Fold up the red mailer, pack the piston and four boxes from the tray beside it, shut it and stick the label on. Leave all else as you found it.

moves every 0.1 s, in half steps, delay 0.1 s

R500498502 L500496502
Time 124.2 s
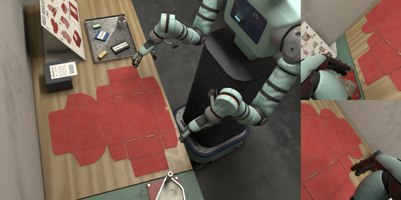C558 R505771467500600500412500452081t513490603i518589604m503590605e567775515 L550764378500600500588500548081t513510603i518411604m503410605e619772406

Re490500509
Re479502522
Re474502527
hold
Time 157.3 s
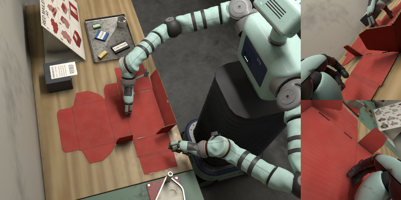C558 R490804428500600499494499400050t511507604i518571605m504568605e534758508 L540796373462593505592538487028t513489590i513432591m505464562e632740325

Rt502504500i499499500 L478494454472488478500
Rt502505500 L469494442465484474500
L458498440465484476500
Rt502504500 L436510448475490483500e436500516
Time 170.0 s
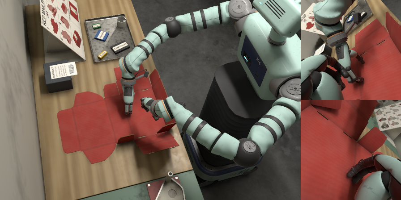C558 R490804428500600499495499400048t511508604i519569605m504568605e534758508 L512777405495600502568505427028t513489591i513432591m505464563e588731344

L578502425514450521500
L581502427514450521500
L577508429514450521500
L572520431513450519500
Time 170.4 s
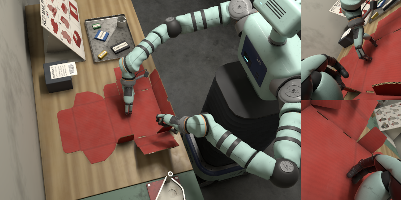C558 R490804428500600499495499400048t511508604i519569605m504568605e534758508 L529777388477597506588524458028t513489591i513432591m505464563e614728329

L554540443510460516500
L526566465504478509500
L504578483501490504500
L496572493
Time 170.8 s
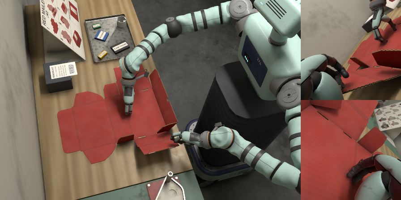C558 R490804428500600499494499400048t510508604i518569605m504568605e534758508 L541786377463593505592537486028t513489591i513432591m505464563e632735324

L495548497
L496520499
L498504500
L498500500
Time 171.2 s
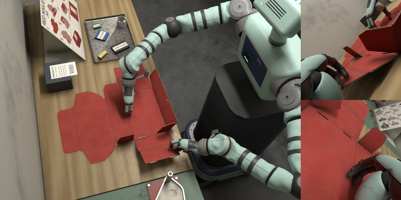C558 R490804428500600499495499400048t511508604i518569605m504568605e534758508 L540796375462592505592538488028t513489591i513432591m505464562e632743325

hold
L494512501
L489534507
L485542508
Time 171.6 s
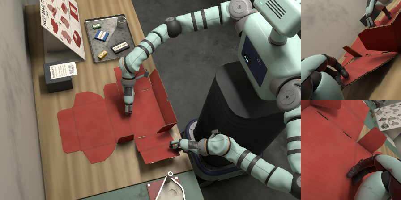C558 R490804428500600499495499400048t511508604i518569605m504568605e534758508 L540798375462593505592538488028t513489591i513432591m505464562e632744325

L480534503
L477520497
L472508495
L470502495
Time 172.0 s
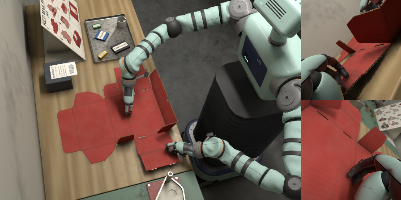C558 R490804428500600499495499400048t511508604i518569605m504568605e534758508 L537805376462593505592538488028t513489591i513432591m505464562e629751327

L469498493
L473482498501502498500e477476499
L482458511501506496500
L487438524499506494500
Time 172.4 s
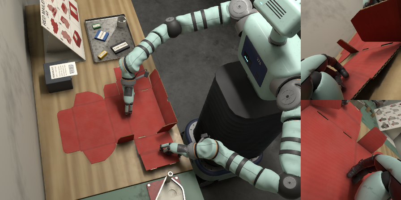C558 R490804428500600499494499400048t511508604i518569605m504568605e534758508 L531803375463593505592537487028t513489591i513432591m505464562e624749327

L488430536498506492500
L483430549498508492500
L478436563498508490500
L474448577498510490500
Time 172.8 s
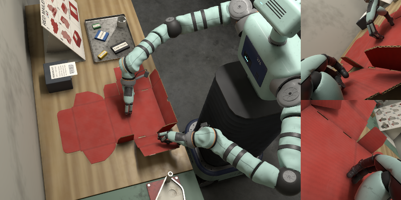C558 R490804428500600499495499400048t511508604i518569605m504568605e534758508 L529789382468595506593532482029t513489591i513432591m505464562e618739327

L471462583498510492500
L476476578500508492500
L491490564500506492500e452494524
L515496535t503499499e483492508
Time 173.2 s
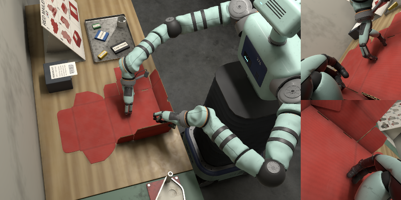C558 R490804428500600499494499400048t511508604i518569605m504568605e534758508 L524781399475597506593526476029t510490591i513432591m505463563e603736333

L542496504
L539492509t506499499
L504486542
L473486564499506496500t501500500
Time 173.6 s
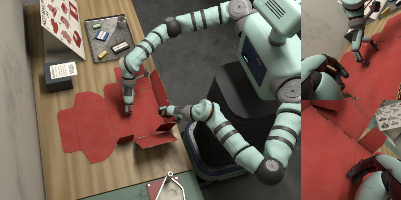C558 R490804428500600499494499400048t511508604i518569605m504568605e534758508 L530780404476597506593525474028t513489590i513432591m505464563e603735333

L457486560496518493500t499500500
L451490535493532489500
L446496499490546486500
L443496477490554484500
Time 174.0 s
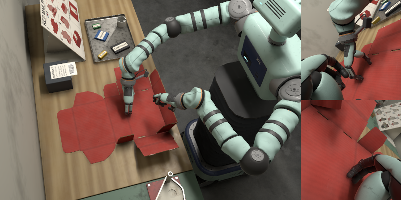C558 R490804428500600499494499400048t511508604i518570605m504568605e534758508 L523778415482598506590519461028t513488590i513432591m505464563e591733341

L441494471490554484500
L447496476490548486500
L459498483491540488500
L475498490494526493500
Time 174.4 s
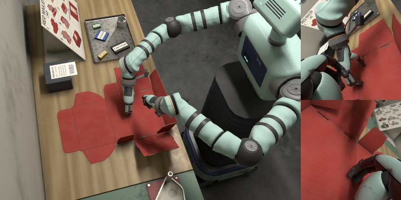C558 R490804428500600499494499400048t511508604i518569605m504568605e534758508 L511777410496600502570504428028t513488590i513432591m505464563e585729347

L488500495499510496500
hold
hold
hold
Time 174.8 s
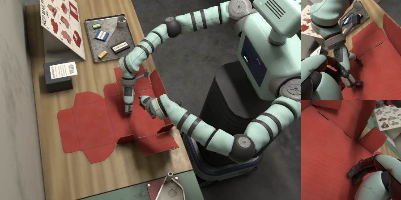C558 R490804428500600499494499400048t511508604i518569605m504568605e534758508 L508777409500600501561500421028t513488590i513432591m505464563e582731350

L498500500
L503500495500498502500
L524500473504484507500
L548500451508466515500
L566500434511456520500
